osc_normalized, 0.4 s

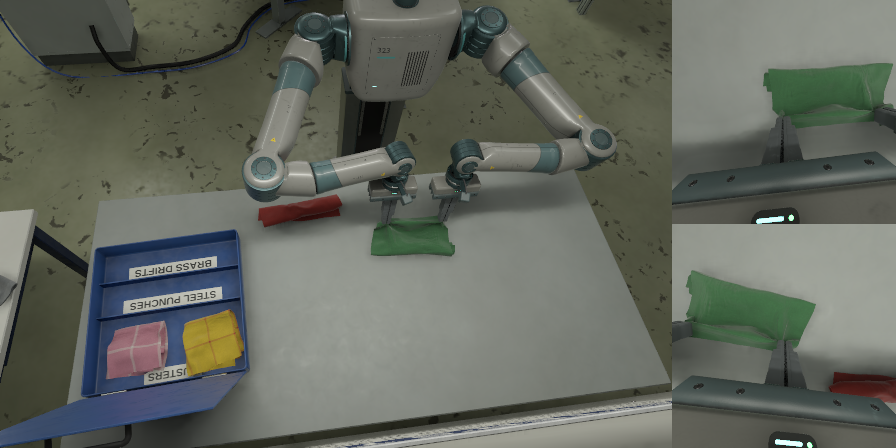R 474 -60 939, 15 -1 -99, 0 -100 1, 2. L 483 116 941, 15 0 -99, 0 -100 0, 2. Base. Camera 1030 -316 2045, -45 8 -89, 11 99 4

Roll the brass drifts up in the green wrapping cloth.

[-0.044, 0.006, -0.104, 0.001, -0.022, 0.000, 1.00, -0.048, 0.003, -0.105, 0.011, -0.025, 0.000, 1.00, 0.000, 0.000, 0.000]
